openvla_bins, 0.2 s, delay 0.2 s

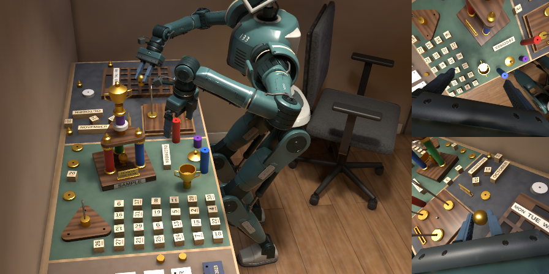R -269 -245 2108, -40 92 -6, -85 -34 40, 29. L -86 -40 1585, -16 74 65, 54 -49 69, 110. Base. Camera 1202, 4 -80 -60

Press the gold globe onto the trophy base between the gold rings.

143 135 115 130 105 111 0 128 128 128 128 128 128 255 128 128 128
